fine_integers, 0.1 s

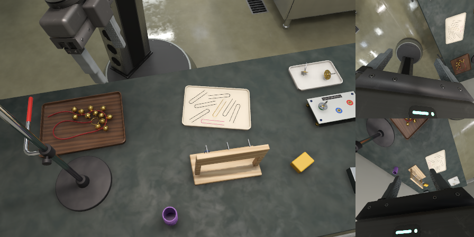R 418 -497 310, 24 5 -97, -32 95 -3, 75. L 457 -9 388, 0 0 -100, 0 -100 0, 110. Camera 706 -688 669, -29 39 -87, 82 57 -2
41789,-49728,30985,-4703,28581,171,7534,45739,-933,38760,31416,22,-13,11000

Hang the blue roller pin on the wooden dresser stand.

42197,-50637,28586,-8021,25945,-175,6134,45742,-951,38772,31423,29,1,11000
